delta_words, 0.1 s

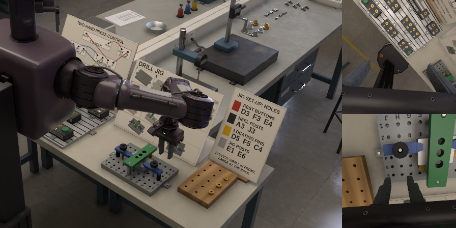R 79 1170 1447, 0 100 0, -80 0 60, 30. L -411 820 1695, 0 100 0, 99 0 14, 110. Base. Camera 1274, 5 57 82, 100 -8 0

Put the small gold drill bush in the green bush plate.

R right 54 down 7 near 9 tipaway 0 L right 0 tipaway 0 B500500500
